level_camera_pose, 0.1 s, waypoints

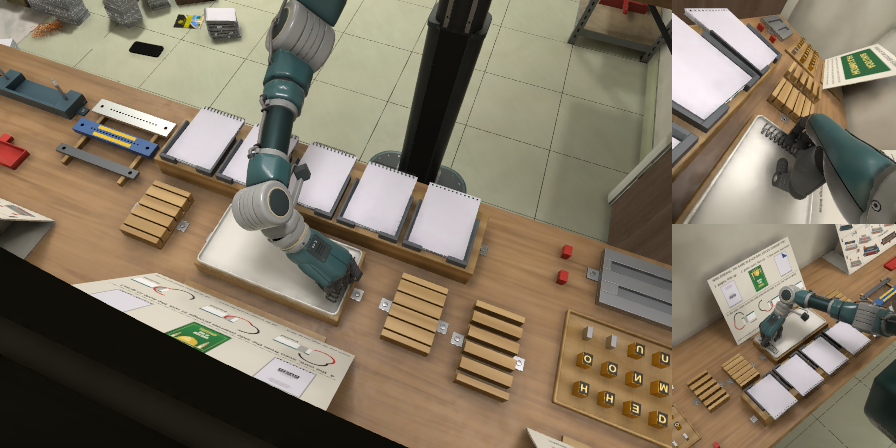R -6 769 326, 0 100 -3, 92 -1 -38, 9, tips 17 33 107, 17 70 106, 7 44 74, -10 40 66, -21 39 59. Base. Camera 817, 1 87 49, 100 -1 0
R499692331500600497592499462009t500500500i500500500m500500500r500500500l500500500 B500500500

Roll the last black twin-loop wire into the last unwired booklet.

R498694332499600498592500461010i499501502r500500499
